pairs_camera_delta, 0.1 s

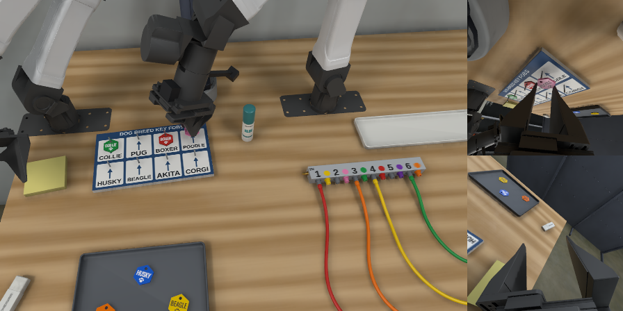R -382 39 535, 32 94 -10, -57 10 -82, 75. L -91 -59 696, -36 74 57, 64 64 -43, 29. Camera 1405, 2 -57 -82

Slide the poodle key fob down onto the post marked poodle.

R: position x=+0 y=+0 z=+0 | L: position x=+1 y=+2 z=+4 rotation rx=+0.1 ry=+0.2 rz=-0.2 grip=-10
